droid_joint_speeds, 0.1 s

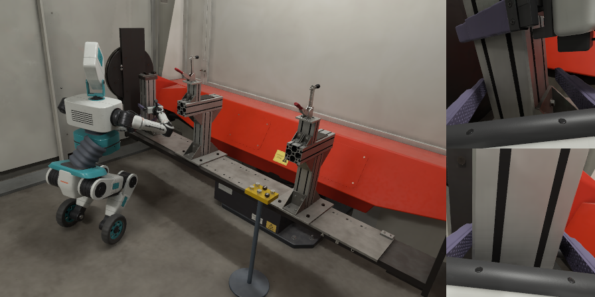R joints 62 28 -65 78 -44 15 -72, 671 40 220, 53 85 0, 85 -53 0, 128. L joints 46 8 -77 89 -44 -81 -94, 624 5 128, 99 10 2, 10 -99 0, 128. Torso joints 39. Base. Camera -1540 -1500 1043, 85 33 -41, 39 -92 7

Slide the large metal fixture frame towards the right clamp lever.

[0.01, -0.05, -0.14, 0.26, -0.06, 0.05, 0.02, 0.00, -0.05, 0.10, 0.12, 0.04, -0.03, -0.24, -0.02, 0.00, 0.000, 0.001, -0.001, -0.01]
